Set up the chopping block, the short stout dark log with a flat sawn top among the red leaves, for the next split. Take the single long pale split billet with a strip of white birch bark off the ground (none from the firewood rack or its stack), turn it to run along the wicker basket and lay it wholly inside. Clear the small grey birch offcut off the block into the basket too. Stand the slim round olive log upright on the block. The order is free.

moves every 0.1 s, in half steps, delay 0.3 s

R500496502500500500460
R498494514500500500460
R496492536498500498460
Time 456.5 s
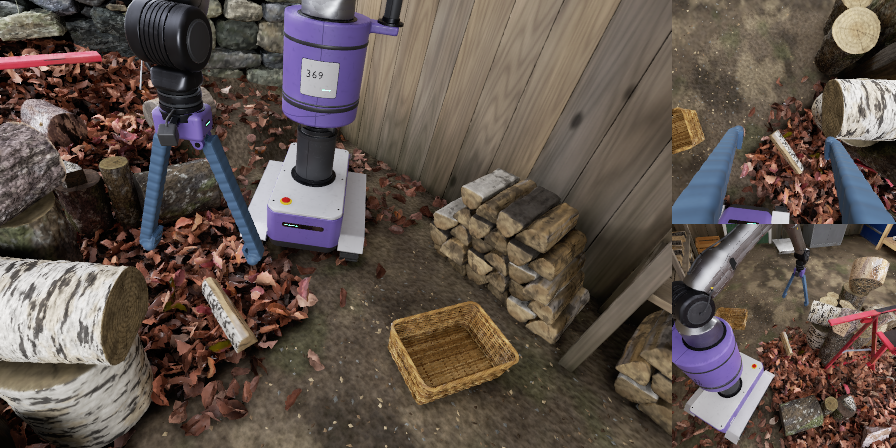C539 R444647392500600500400500509190e464462462

R491490561498502496472
R486488585499504494500
R482488605499504494500
R476486618501504494500
R472486624502506496500
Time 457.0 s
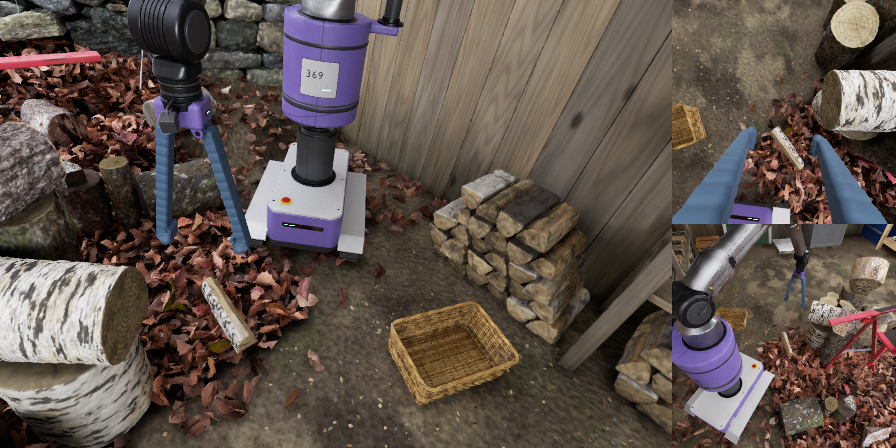C539 R443646401502600499401502510133e462457465

R468490623502508496500
R466492621502510496500
R460494620504512496500
R456496618504512498500
R452500617506512499500
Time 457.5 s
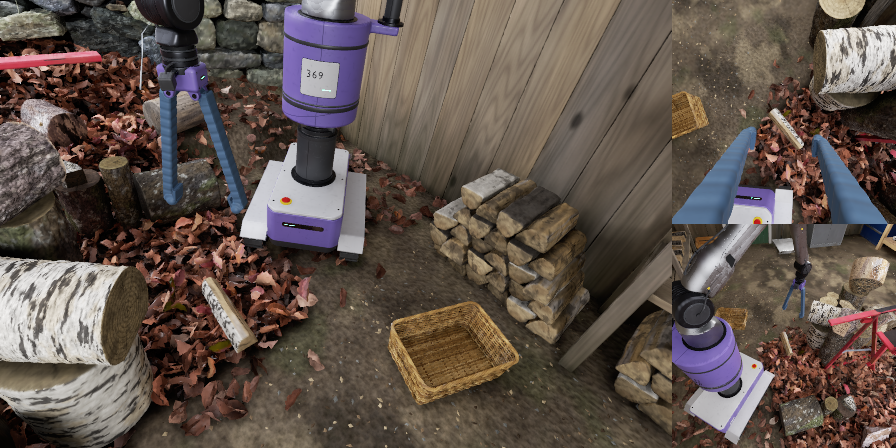C539 R435644434506600496402506516133e450442479

R450502617506514499500
R445504612504516498500
R439506610504518498500
R435508607506518499500
R432512605506518501500
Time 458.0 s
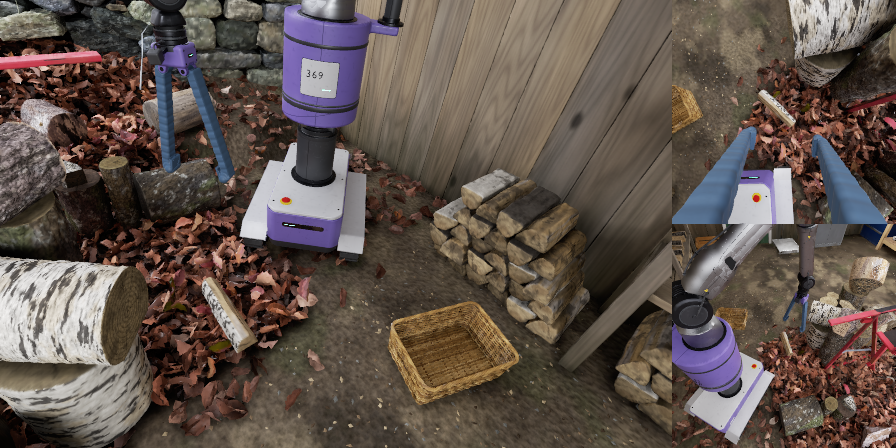C539 R422644466508600497405508529133e434435493

R426514604504520500500
R422518600502520500500
R419520595502520502500
R415522591502520504500
R412526586500520504500
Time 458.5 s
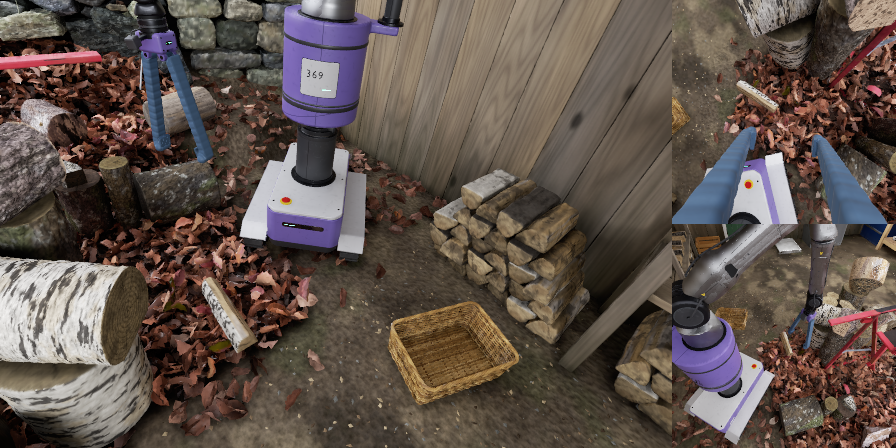C539 R402647494509599496412510546133e413436511

R408528580500520504500
R405528576500518504500
R401530569497516506500
R396532566497516508500
R394532562497514510500
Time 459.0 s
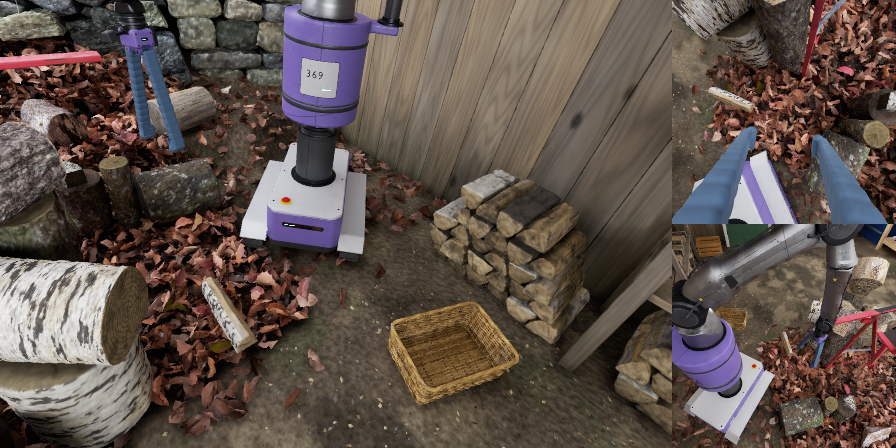C539 R377654517508599492422511561133e392442534

R391532554495512509500
R390534548495512509500
R386536545495510511500
R385536541494508513500
R383536537494506515500
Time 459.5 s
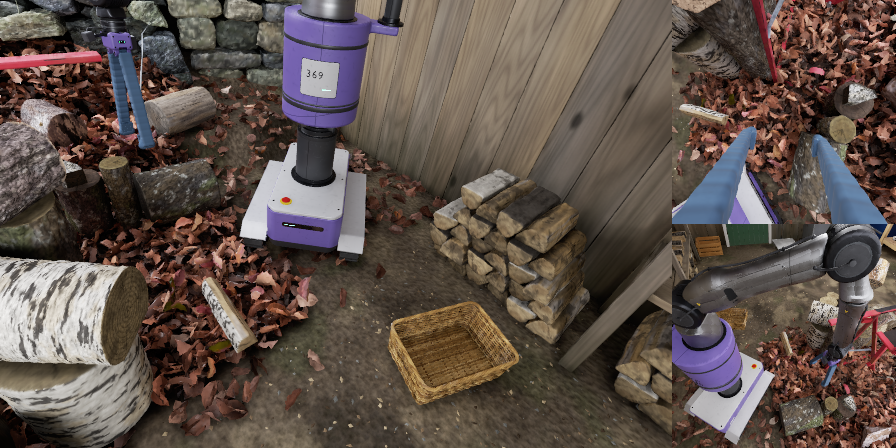C539 R348664534503599486430512571133e377454555

R382538531496504516500
R378538526496504518500
R379540522496502518500
R377540522496500520500
R383538517498500520500
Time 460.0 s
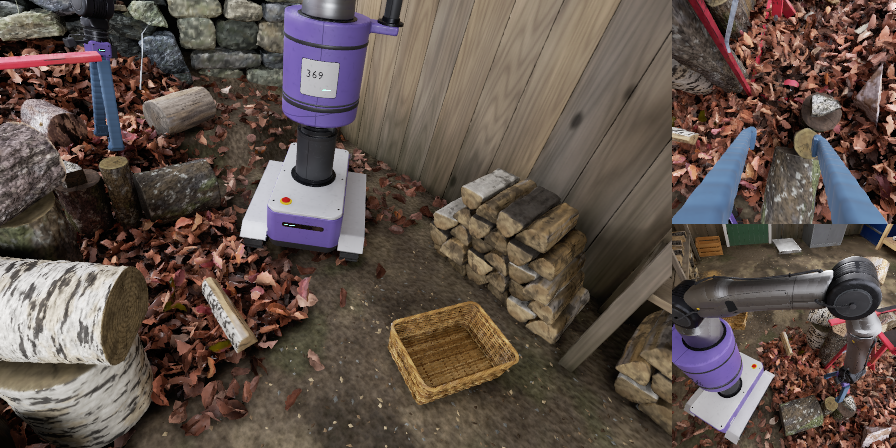C539 R318675545493598481434510574133e367470570

R398530510498500518500
R417522505498500516500
R439516501498500514500
R462508498
R480502498
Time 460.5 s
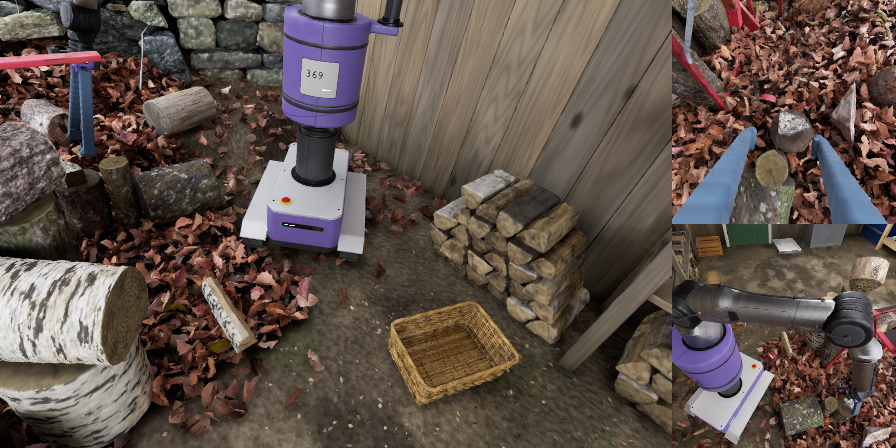C539 R289686551481596478433503574133e361488578

hold
hold
hold
hold
hold
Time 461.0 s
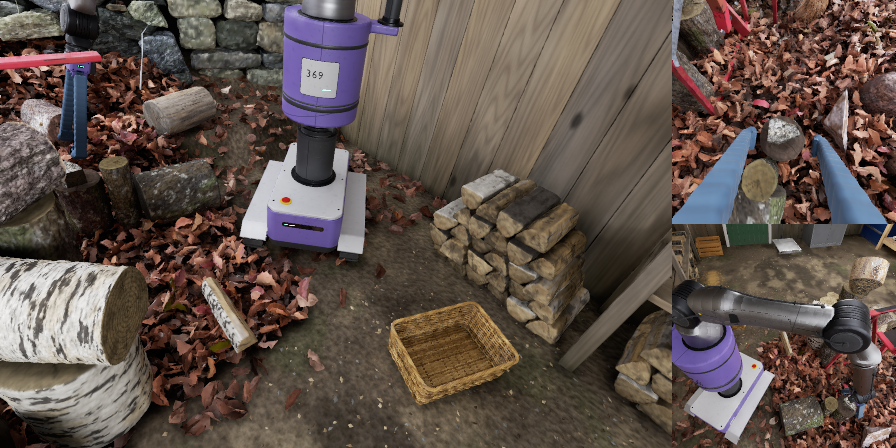C539 R282688551476595478432500574133e360494579

R500496498
hold
R500496500
hold
hold
R496514496500498500500
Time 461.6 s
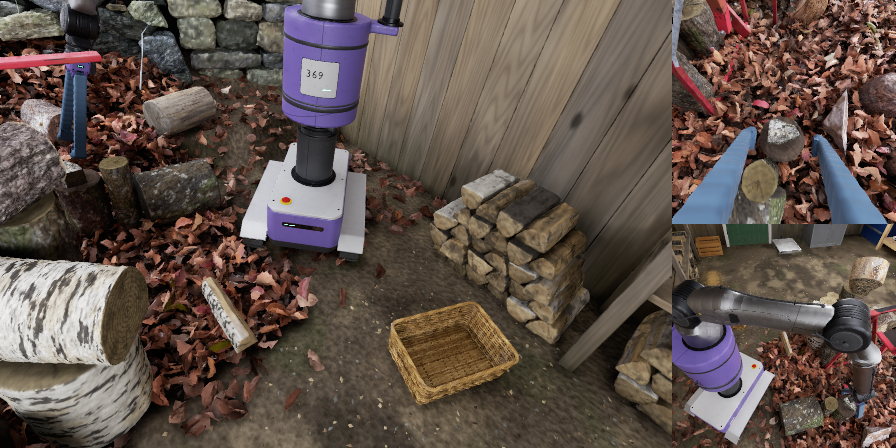C539 R282688551476595478433500574133e360493578

R491534493500496500500
R483554488500494500500
R480562486500492502500
R480566484
R482560484
R483548486
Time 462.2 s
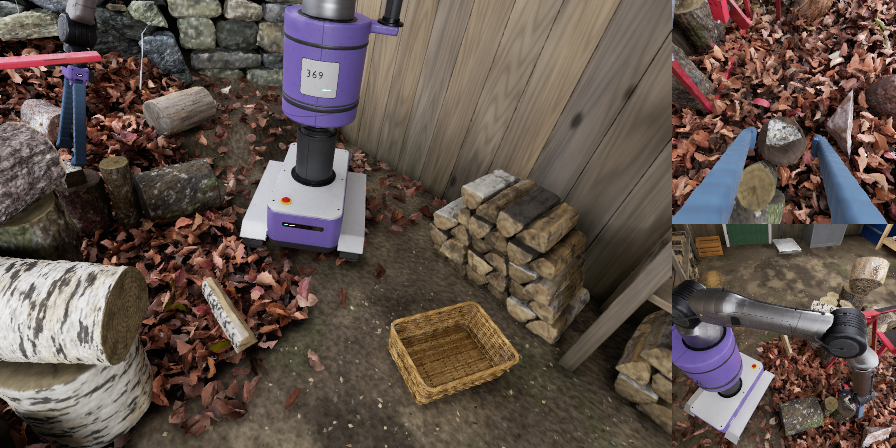C539 R280697549478595477430501571133e359501578

R487536488
R489528491
R491524493
R494512495
hold
